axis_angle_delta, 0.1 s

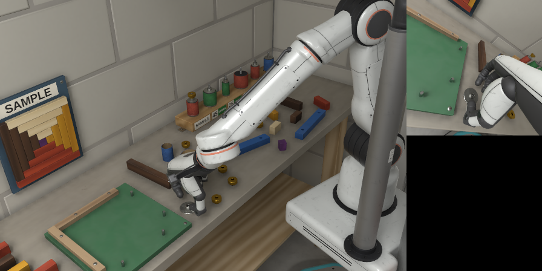R 306 428 15, 0 0 -100, 100 -4 0, 28, tips 23 32 155, 23 101 157, 9 62 105, -14 57 93, -30 55 84. Base. Camera -517 894 832, 71 -46 -54, -57 -82 -5

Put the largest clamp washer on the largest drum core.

position: 0.0 0.0 -0.4; rotation: 0.89 -0.45 0.00 0.1; thumb: 0.0 0.0 0.0; middle: 0.0 0.0 0.0; ring: 0.0 0.0 0.0; little: 0.0 0.0 0.0
